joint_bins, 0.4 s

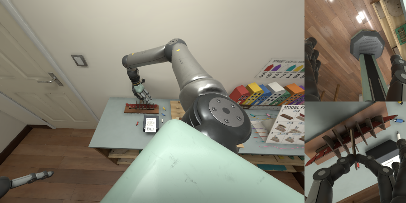R joints 98 51 -120 78 -77 12 -79, 525 -438 164, -16 -4 -99, -96 -25 16, 0, tips 0 -8 144, 23 78 145, 0 6 146, -23 77 145. L joints 125 45 -123 127 -70 15 -103, 432 222 303, 0 0 -100, 0 -100 0, 126, tips 0 76 145, 23 -74 147, 0 -74 147, -23 -74 147. Torso joints 842. Base. Head -51 49. Camera 105 -62 766, 41 -51 -75, -78 -63 0

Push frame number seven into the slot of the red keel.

122 92 123 99 134 135 85 0 128 128 128 128 128 128 128 128 128 128 128 128 128 128 128 128 128 128 128 255 128 128 128 128 128 128 128 128 128 128 128 128 128 128 128 128 128 128
